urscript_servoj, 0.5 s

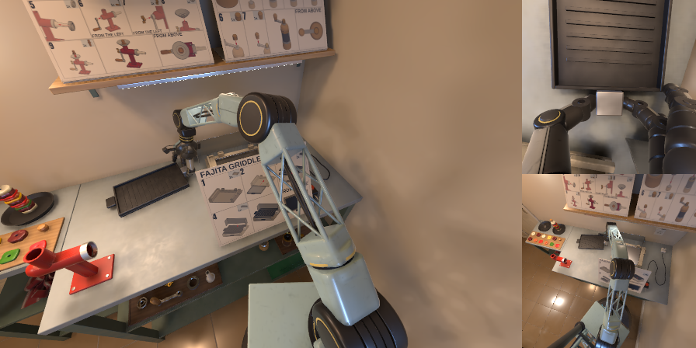R joints -22 53 27 68 -7 58 9, 711 562 27, -10 24 -96, 84 54 5, 37, tips 0 -31 175, 30 99 175, 0 29 177, -30 99 175. Torso joints 410. Base. Camera 21 202 703, 69 -2 -72, -3 -100 0
servoj([-0.3834, 0.9277, 0.4665, 1.1820, -0.1305, 1.0156, 0.1503])
rq_move(194)
set_thumb([0.000, -0.031, 0.175])
set_index([0.030, 0.099, 0.175])
set_middle([0.000, 0.029, 0.177])
set_ring([-0.030, 0.099, 0.175])
set_torso([0.410])
set_base([0.000, 0.000, 0.0000])

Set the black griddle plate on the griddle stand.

servoj([-0.3644, 0.7910, 0.4537, 1.3413, -0.0889, 0.9557, 0.2648])
rq_move(218)
set_thumb([0.000, 0.002, 0.162])
set_middle([0.000, -0.019, 0.152])
set_base([0.000, 0.000, 0.0003])
